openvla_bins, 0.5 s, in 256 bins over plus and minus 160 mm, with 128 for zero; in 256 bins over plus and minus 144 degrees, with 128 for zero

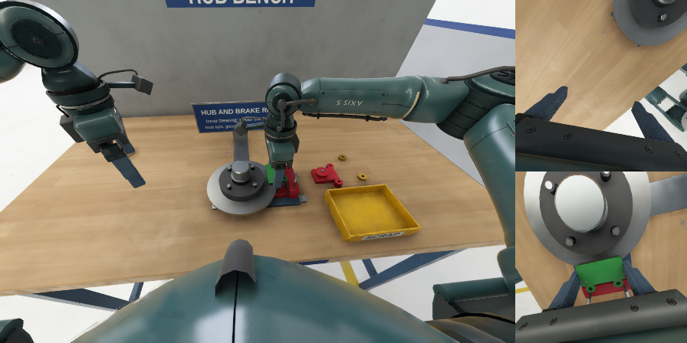R 47 2 467, 0 68 73, -10 -73 68, 70. L -260 -18 356, 0 70 72, 57 59 -57, 110. Base. Head -5 46. Camera 412, 0 -69 -72

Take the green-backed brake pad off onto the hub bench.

152 82 121 128 128 128 135 128 128 128 128 128 128 255 128 128 128 128 128
